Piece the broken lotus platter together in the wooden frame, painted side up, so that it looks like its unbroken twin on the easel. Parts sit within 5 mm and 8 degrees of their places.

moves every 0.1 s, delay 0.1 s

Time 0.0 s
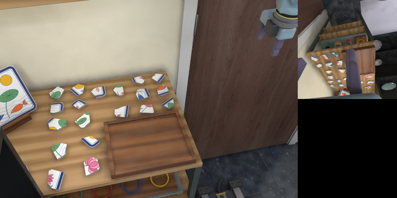C546 R585622413500600500522500402072e610558336

hold
R500499500
Re500505499
Re500511498
Re501515498
Re501515498
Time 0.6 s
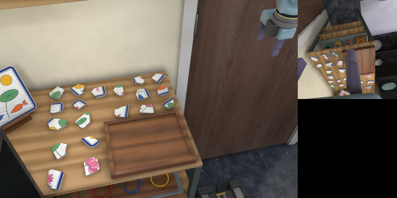C546 R585622413500600500522500402072e610560336

R500500500e500513499
R500501500e500509500
hold
hold
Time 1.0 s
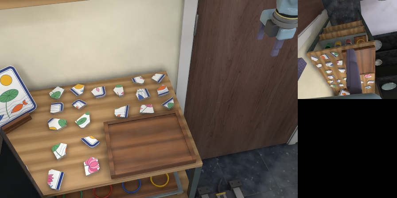C546 R585622413500600500522500402072e611566335

hold
hold
hold
R495503495500501500500
R488506488500502500500
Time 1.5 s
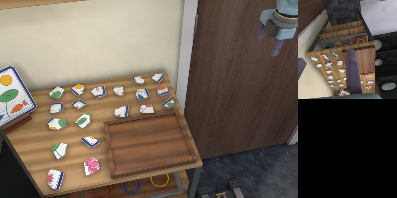C546 R585622413500600500522500402072e611566335

R477511476500503500500
R468516467500504500500
R461518461500506500500
R457519457500507500500
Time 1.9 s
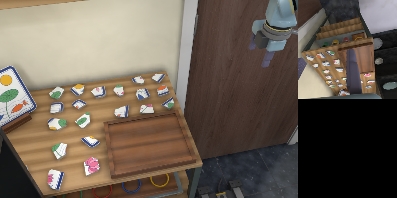C546 R575627403500600500518500402072e610565330

R456518455500506500500
R456518455500506500500
R456517456500507500500
R457516457500507500500
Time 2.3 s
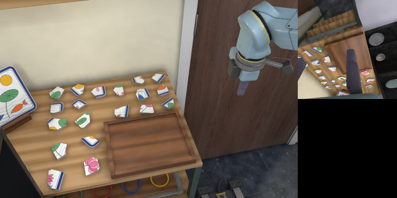C546 R556635384500600500508500400072e608564324

R457515456500506500500
R456514455500506500500
R457513456500507501500
R457513457500507501500
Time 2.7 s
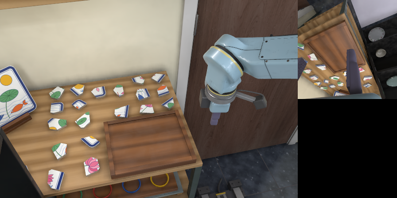C546 R537642364501600500498500400072e603565325

R456512456500506500500
R455511456500506500500e470508513
R456510456500507501500e468510512
R456509456499507501500
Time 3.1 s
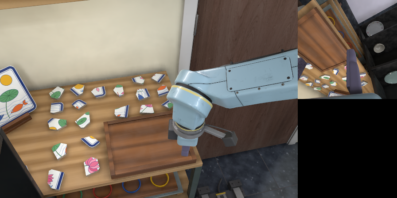C546 R517647345500600501489501401072e592568330

R455508454499507500500
R457507456500507500500
R457506456500507500500
R456505456500506501500
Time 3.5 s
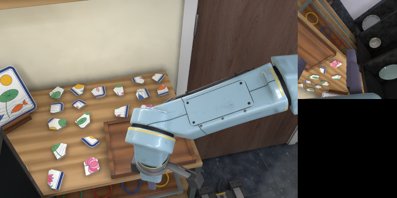C546 R498651326500600500478500402072e575574331

R456504456500506501500
R457503457500506500500
R460503459500506500500
R465503464500505501500
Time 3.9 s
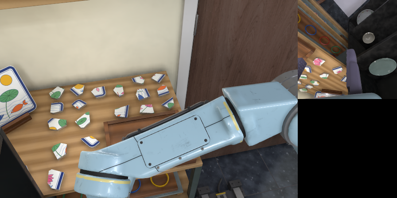C546 R479652306500600500469500405072e556584325

R474501474499504501500
R484500484
R493499493500501500500
hold
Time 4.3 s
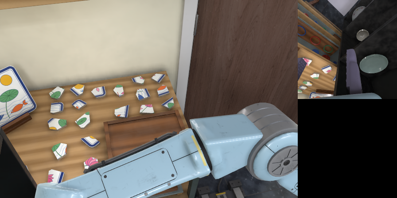C546 R467653294500600500463500407072e544593318

hold
R500500501
hold
B500495500
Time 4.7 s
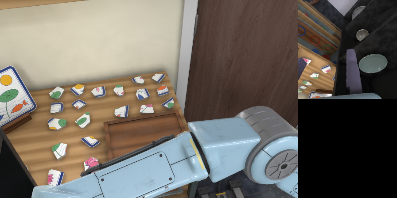C546 R466653294500600500463500407072e544593317

B500485500
B500474500
B500465499
B499457499
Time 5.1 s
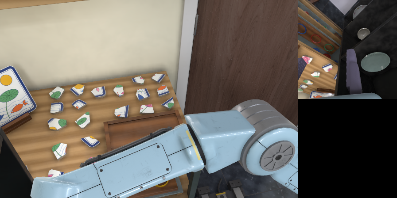C546 R465653299500600500463500407072e543593323

B499450499
B500443500
B500438500
B500436499
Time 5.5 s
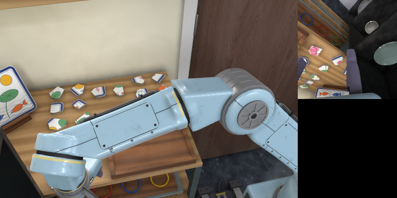C546 R461653321500600500463500407072e538593344

B500436499
B500437499
B500439499
B500442499
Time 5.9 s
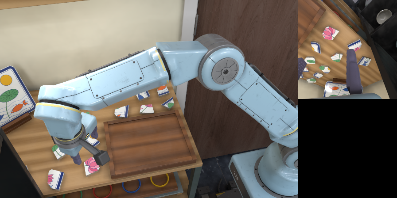C546 R454653349500600500463500407072e532593372

B500448499
B500455500
B500464500
B500474500
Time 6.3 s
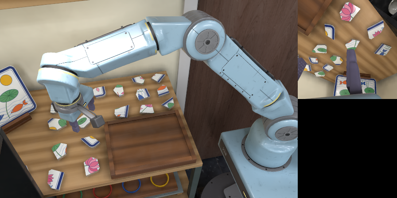C546 R449653372500600500462500407072e527593395

hold
hold
hold
hold
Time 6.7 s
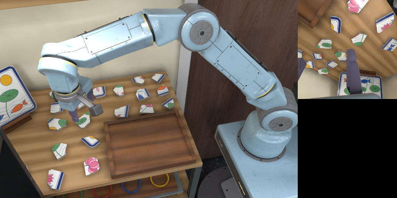C546 R448653378500600500462500407072e526593401

hold
hold
hold
R495507497501496502489
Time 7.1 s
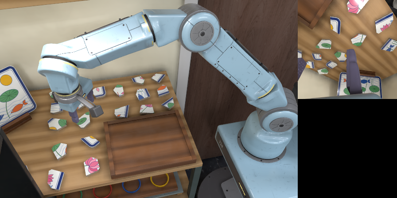C546 R448653378500600500462500407072e526593401

R488516492501492504500
R478529485501485506500
R469538480502478509500
R462542475501473512500
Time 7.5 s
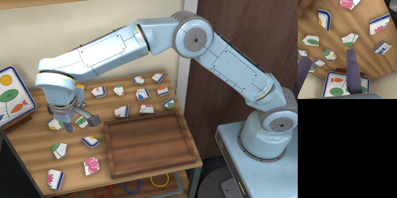C546 R441662374493600501479500402061e522597400

R458541472500470514500
R457535473499469515500
R456530471497469515500
R457522472495470513500
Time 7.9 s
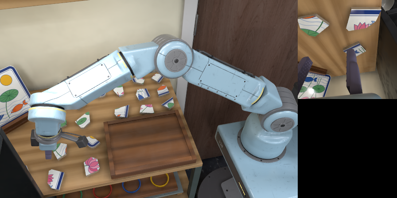C546 R423679362474596494524500403061e512611397

R459515474494471512500
R466510479494476510500
R476508485495483507500
R487511491497490505500
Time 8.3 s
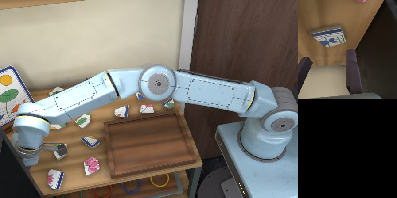C546 R407685353466590474559499419061e502631394

R494515496
R498514500
R499512500
R500507500
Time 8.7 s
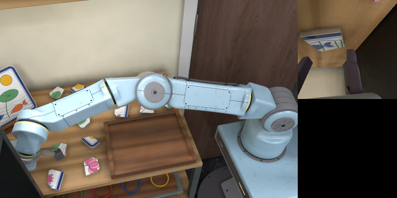C546 R405691351464589471563500423061e500638393

hold
hold
hold
R500503501
R499507501
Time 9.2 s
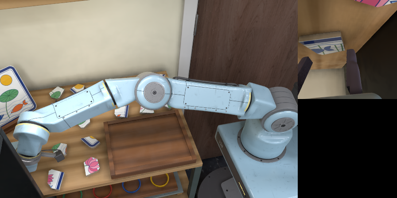C546 R405692351464589471563500422061e500639393

R499509501
R500508500
hold
R500501500500500500490
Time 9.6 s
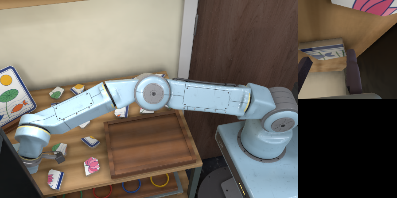C546 R405695351464589471563500422061e499640394

hold
hold
hold
R500499500
R500493500500499500496
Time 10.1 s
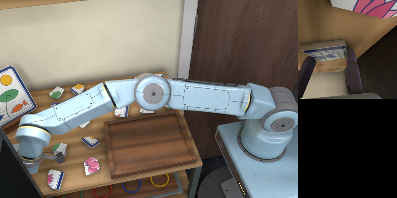C546 R405695351464589471563500422054e499640394

R500486500500500500500
R504478501500503500500
R508475502500506500500e507475509
R515479504500511501500
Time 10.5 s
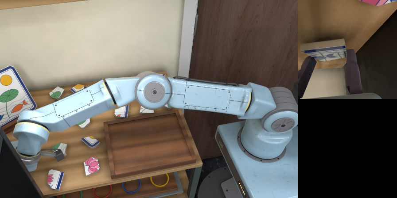C546 R405690351464589471562500422054e500637394

R522488505500515500500
R527492506500518500500
R532495508501522500500e526451489
R538499509501527499500e533448474
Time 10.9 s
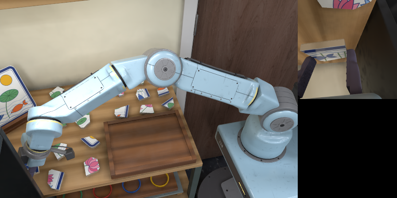C546 R414683353458588479544500410054e507619398

R542499510500530499500e535453468
R543499512500532500500e535461466
R546500513500533500500
R549499512501535500500
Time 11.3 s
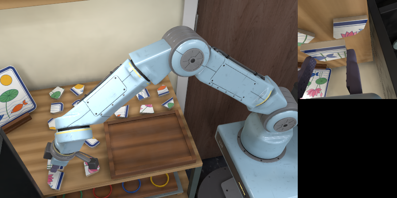C546 R431683358454589499502500400054e521599386

R552500513501538499500
R557499513501541499500
R559499514501543499500
R558500514501542500500
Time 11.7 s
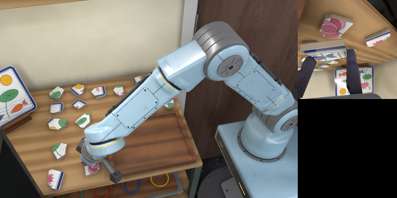C546 R454683364460589523449500414054e537589371

R554503513500539500500
R546504510500533499500
R531505506501523499500
R517505503501513499500
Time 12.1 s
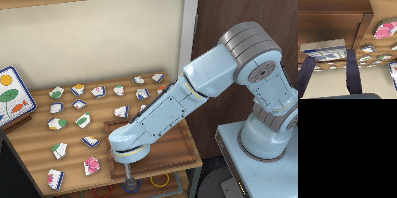C546 R477684369479589541410499456054e547584363

R507503501500506499500
hold
R500500499
hold
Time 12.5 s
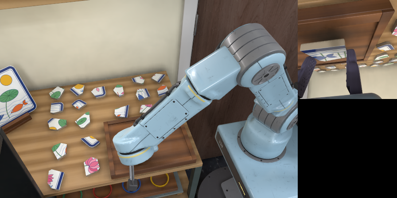C546 R482685370485589543405500468054e548584362

hold
hold
R500500499
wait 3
R501502500
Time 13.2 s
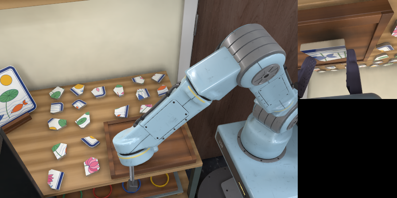C546 R482685370485589543405500467054e548585362

R501504500
R501504500
R500503500
R500505500
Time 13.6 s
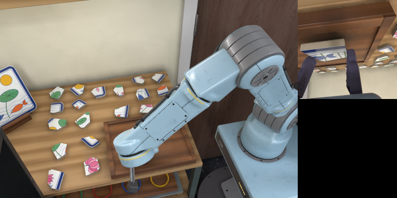C546 R482687370485589543405500467054e547585361

R500507500e496502501
R501507500
R501505500
R500503499
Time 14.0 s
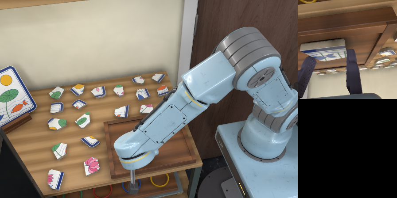C546 R482689370485589543405500467054e546586361

R500502499
hold
R500500500
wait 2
R500500500499501501510
